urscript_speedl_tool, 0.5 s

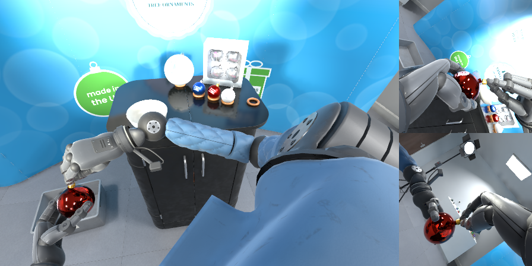R -295 395 258, -71 70 -12, -53 -63 -57, 0, tips 16 43 123, 24 52 124, 6 45 63, -14 43 56. L -300 459 233, 49 -14 86, 82 -27 -51, 71, tips 17 -7 123, 28 -93 125, 6 -95 124, -16 -89 121. Head -54 44. Camera 1472, 0 69 72, 100 0 0

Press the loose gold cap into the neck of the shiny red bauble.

speedl(in_tool([-0.002, 0.001, 0.007, 0.00, 0.00, 0.00]), a=5) # right
rq_move(255) # right
set_thumb([0.000, 0.000, 0.000]) # right
set_index([0.000, 0.000, 0.000]) # right
set_middle([0.000, 0.000, 0.000]) # right
set_ring([0.000, 0.000, 0.000]) # right
speedl(in_tool([0.000, 0.000, 0.000, 0.00, 0.00, 0.00]), a=5) # left
rq_move(107) # left
set_thumb([0.000, 0.000, 0.000]) # left
set_index([0.000, -0.001, 0.002]) # left
set_middle([0.000, -0.002, -0.001]) # left
set_ring([0.000, 0.000, 0.000]) # left
set_head([0.00, 0.00])
